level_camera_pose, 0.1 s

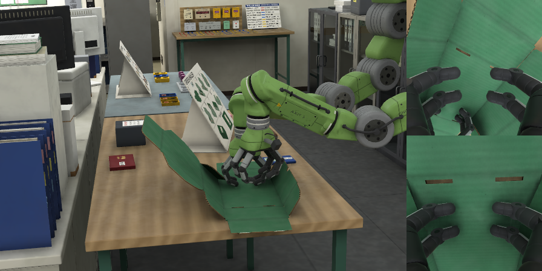R 105 604 1673, 0 100 0, 100 0 3, 46, tips 18 -31 131, 18 31 130, -18 30 130, -18 -30 131. L 126 528 1496, -2 100 6, -87 1 -50, 37, tips 18 28 130, 18 -26 129, -18 -25 129, -18 26 129. Base. Camera 605, -1 26 97, 100 4 0
R526651668500600500600500503046t500500500i500500500m500500500r500500500 L531632624498600506413501450037t500500500i500500500m500500500r500500500 B500500500

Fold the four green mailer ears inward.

R527655668500600500600500503049t500499502i500500502m500503504r500493503 L534630619499600508403501475042t500503501i500495502m500495502r500505502
